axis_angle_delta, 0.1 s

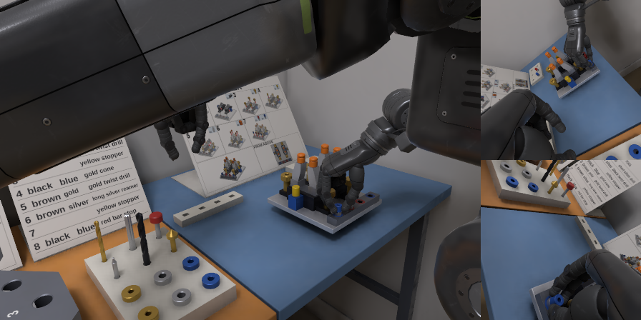R 325 -32 79, 3 1 -100, 62 79 3, 6, tips 14 34 124, 23 55 125, 6 55 126, -10 43 56, -22 42 51. L 359 264 251, 0 1 -100, -26 96 0, 14, tips 15 -26 124, 15 -67 126, 6 -43 74, -10 -40 66, -21 -39 59. Base. Camera -147 421 425, 84 -42 -36, -46 -89 -4

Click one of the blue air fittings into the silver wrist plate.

right position: 0.0 0.0 -0.1; rotation: -0.58 0.80 0.16 0.1; gripper: 0.9; thumb: 0.0 -0.2 0.0; index: 0.0 0.2 0.0; middle: 0.0 0.2 0.0; ring: 0.0 -0.1 0.0; little: 0.1 0.0 0.0
left position: 0.1 0.0 0.0; rotation: -0.56 0.83 -0.01 0.1; thumb: 0.0 0.1 0.0; index: -0.1 0.1 0.0; middle: 0.0 0.0 0.0; ring: 0.0 0.0 0.0; little: 0.1 0.1 -0.1
base: 0.0 0.0 0.0
